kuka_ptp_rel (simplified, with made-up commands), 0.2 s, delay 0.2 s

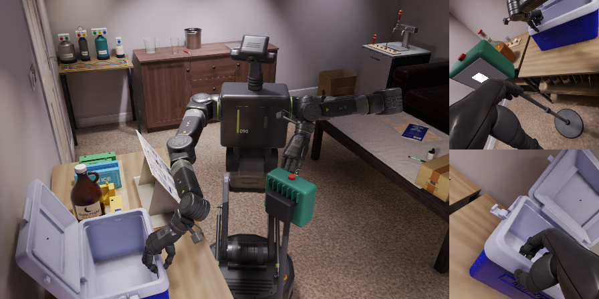R joints 85 11 -84 30 41 -85 90, 695 -289 952, 3 -8 -100, 38 -92 8, 16, tips 15 30 124, 23 61 125, 6 61 124, -10 40 63, -21 39 56. L joints 126 54 -106 137 81 -63 59, 355 123 1089, 0 0 -100, -88 48 0, 96, tips 15 12 123, 21 -106 124, 4 -106 125, -13 -107 122, -28 -104 102. Torso joints 312. Base. Camera 1500 -56 1817, -87 -4 -49, -5 100 0

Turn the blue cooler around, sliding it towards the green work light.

R: PTP_REL {A1 -0.58, A2 1.80, A3 0.09, A4 7.98, A5 -0.63, A6 -2.31, A7 1.67}
R: GRIP(0.2)
R: SET_thumb({thumb_x -1.4, thumb_y -4.0, thumb_z 1.9})
R: SET_index({index_x 0.0, index_y 1.3, index_z 0.4})
R: SET_middle({middle_x -0.2, middle_y 1.5, middle_z 0.6})
R: SET_ring({ring_x 0.0, ring_y 0.0, ring_z -0.9})
R: SET_little({little_x -0.2, little_y 0.5, little_z -1.2})
L: PTP_REL {A1 0.00, A2 0.12, A3 -0.01, A4 0.04, A5 0.01, A6 0.02, A7 -0.08}
SET_base({forward 0.0, left -0.2, turn_left -0.05})
